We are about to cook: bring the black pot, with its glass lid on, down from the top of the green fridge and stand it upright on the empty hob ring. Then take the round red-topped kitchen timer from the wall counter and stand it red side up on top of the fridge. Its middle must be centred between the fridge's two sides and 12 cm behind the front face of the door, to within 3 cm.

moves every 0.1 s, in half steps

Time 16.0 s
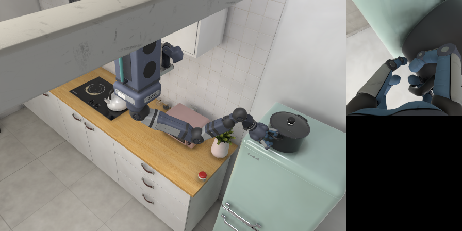C541 R641750493577563487563422494007t500500646i523500608m500523608r477500608e546758509

R512484502494500466500
R511482499494500466500
R511482499494500466500
R511478497492500466500m500501500
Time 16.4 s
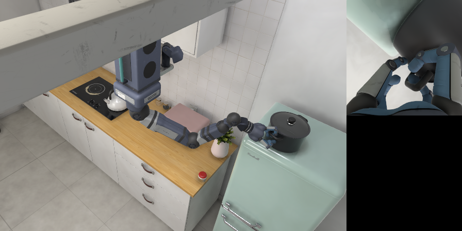C541 R644745494591539485539408498007t500500646i523499607m501523609r477500608e542768510

R508468494495500471500
R503462491497502478500t500501500i500502501
R501454485497504484500m497499498
R498452480497504489500i500503502m497498497
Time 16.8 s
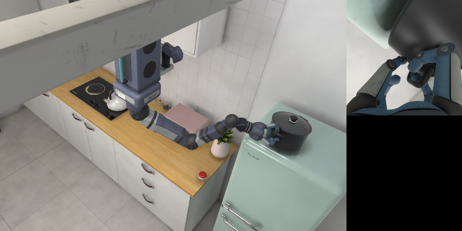C541 R644739492595528483528404501012t500498647i522498607m505526615r477500608e540771510

R495464471501504492500t500503499m494497495
R492484460502506494500i502504503m492496490
R485492438502512494500t500504499i502504504m490495488
R479494417504516493500i503505504m490495487
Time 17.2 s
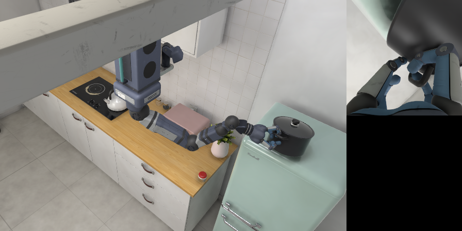C541 R643735482594526478527404502011t500499647i521498606m507527616r477500608e541769506

R472494406504518493500t500503498m489495487
R468496405504518493500t500502499i503505505m489495487
R464496406504516493500i503504505m489495486
R462496405504516493500t500502499i504504505
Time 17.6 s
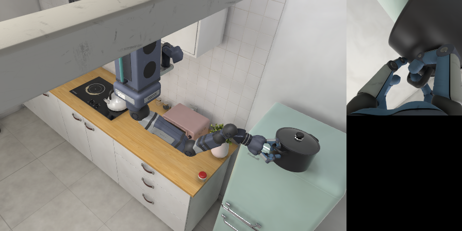C541 R636736460590526466527404498009t500500647i521500607m505525613r477500608e538769497

R459496408503518492500i504504505m489495486
R456498412503518492500m489496485
R452498415503516492500t500501499i504503506m489496484
R454498422504516493500i505502506m490496484
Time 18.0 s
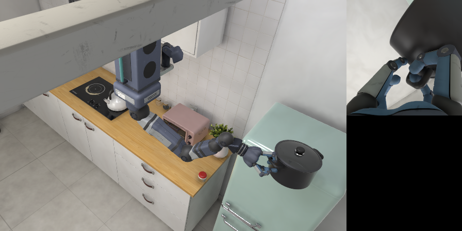C541 R624736437585526454526404495007t500501646i521502607m503524611r477500608e533770488

R461504447504512495500i505501506
R466514474502508494500t500500499m490497485
R459536497501506492500
R448558512i505500506m490498485
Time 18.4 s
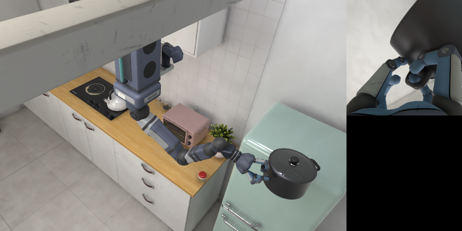C541 R615743432582526449526404493007t500500646i522503608m503523610r477500608e529776486

R440572522503502492500m489498485
R440574529503502492500t500502500i505499506
R441574533i505498506
R440572535503502492500m488498485
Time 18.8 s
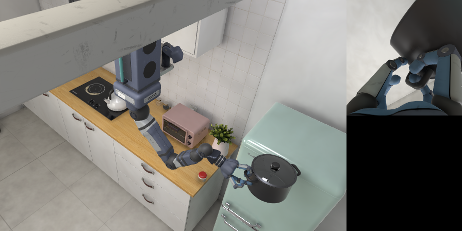C541 R601760437581526448526404492006t500501646i522502608m503523610r477500608e515792492

R439572537t500501500i505498506
R439568539500502494500i505498506m488499485
R436566542m488499485
R435564544503502492500t500500501m487499485
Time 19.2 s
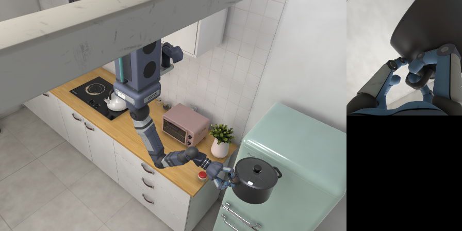C541 R588774444581526447526404492006t500501646i522500608m502523610r477500608e499806502

R432562545503502492500i506498507
R432558545t500499500
R434556548i506499507
R436550546m488500485
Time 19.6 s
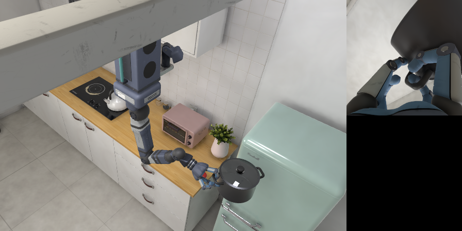C541 R570790454580527447527404492006t500501646i522499608m501523610r477500608e479813515

R447538539t500499501
R463524528t500499501
R483510513i506501507
R496500505t500498501
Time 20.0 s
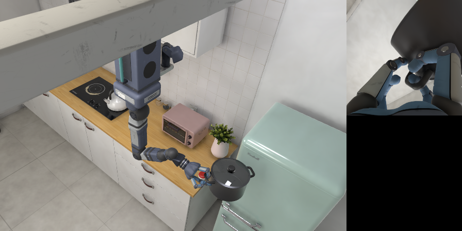C541 R563795459580527447527404492006t500501646i522499608m501523610r477500608e466814523

Rt500498502m487499484
hold
Rt500497502
hold
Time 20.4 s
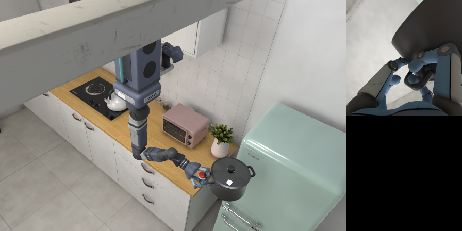C541 R563795459580526447526404492006t500502646i522500609m499523610r477500608e466814524

Rt500496502i505500506 B500502500
Rt500495502m489499484 B499506500
B499511500
Rt500495503 B498516500
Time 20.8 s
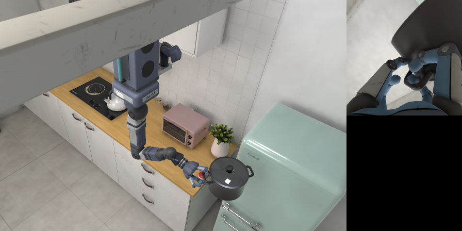C541 R560795461580527447526404492007t500501646i523500609m499523610r477500608e464814525

B498520499
Rm490499485 B497524499
B497528499
Rt500494503i504501505 B496531500
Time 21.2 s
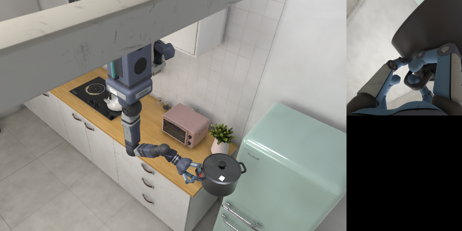C541 R552795466580527446526404492006t500501646i523500609m499524610r477500608e455814531

Rt500494504 B496535500
B496539499
Rt500493504 B495543499
B495546499
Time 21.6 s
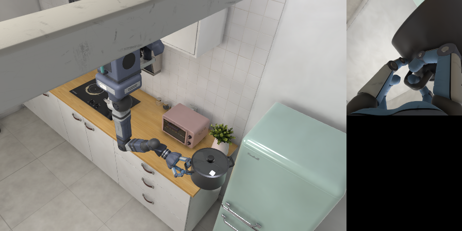C541 R536795476580527446526404492006t500502646i523500609m499524610r477500608e441814540

Rt500492504m491499485 B495549499
Rt500492504i503501504 B494552499
B493555499
Rt500491504 B493558498
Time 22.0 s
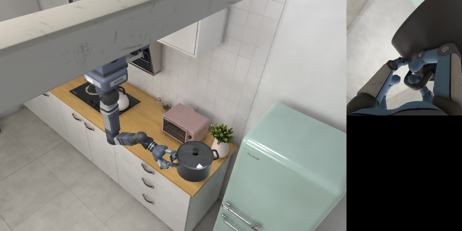C541 R516795489580527446526404492006t500501646i523500609m499524610r477500608e422814552

Rt500491505 B494560498
B493563499
B493565499
Ri503502504 B492567499
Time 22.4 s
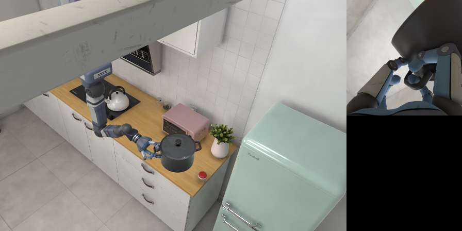C541 R495795502580527446526404491006t500501646i523500609m499524610r477500608e399814568

Rt500490505 B492569498
Rm492499485 B492570498
B492571498
Rt500489505 B492572499
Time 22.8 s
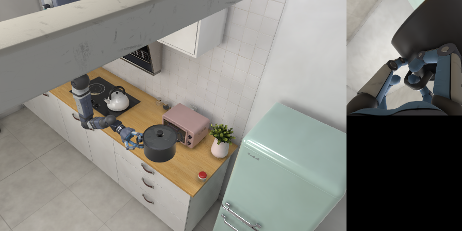C541 R469795519579527445526404491006t500501646i523500609m499524610r477500608e373814585

Ri502502503 B492574499
Rt500489506 B492574499
Rt500489506 B492574498
B491574498
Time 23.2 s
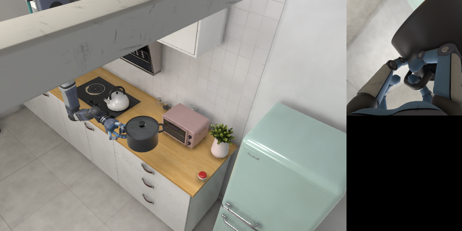C541 R438795539579527445526404491007t500501646i523500609m499524610r477500608e346814604

B491574498
Rt500488506 B492574499
Rm492498485 B492573499
B492572498
